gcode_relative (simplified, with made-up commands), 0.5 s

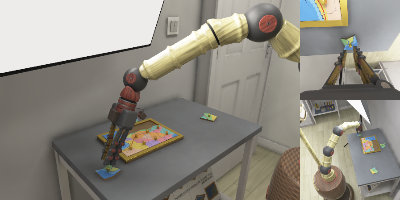R 675 449 65, 13 40 -91, -96 30 -1, 24. Base. Camera 188 941 529, 51 -78 -35, -83 -55 1

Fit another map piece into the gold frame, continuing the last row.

G91 G1 X-1.6 Y1.3 Z-1.1 A0.2 B0.0 C1.1 S24.2
